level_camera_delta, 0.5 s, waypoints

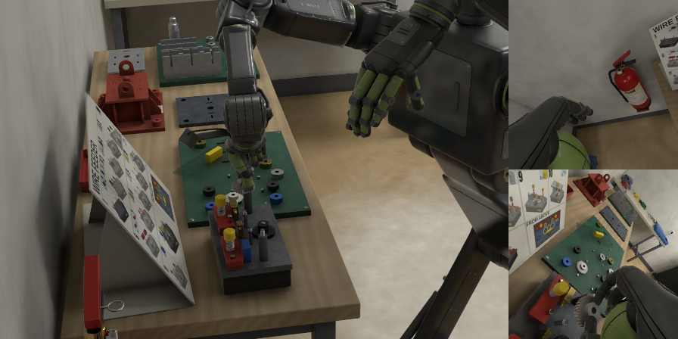R -47 760 1354, 14 99 3, -20 0 98, 7, tips 18 31 107, 18 62 108, 7 45 62, -10 43 56, -22 41 51. L 170 488 1065, 0 100 0, 85 0 53, 96, tips 15 12 123, 21 -106 124, 4 -106 125, -13 -107 122, -28 -104 102. Base. Camera 1766, -2 47 88, 100 4 0

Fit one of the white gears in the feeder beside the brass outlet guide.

R501537487499501501493t501505497i501494497m500500501r499500500l500500500 L500500500500500500500 B500500500
